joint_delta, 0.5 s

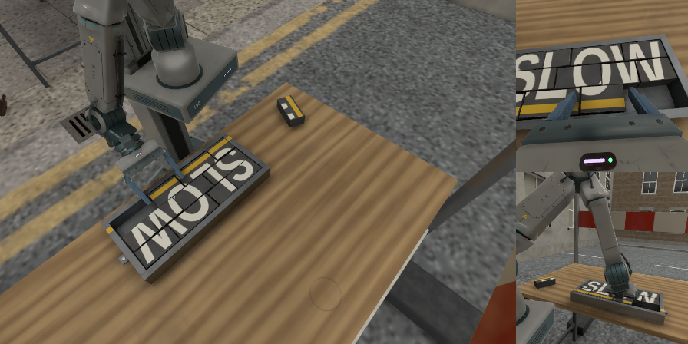R joints 48 36 -32 134 -74 -57 27, 297 -390 62, 69 -19 -70, -27 -96 -1, 97. Torso joints 542. Base. Camera 715 -597 698, -28 48 -83, 88 47 -2

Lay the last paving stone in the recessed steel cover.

R458432492517472559560500 B500500500
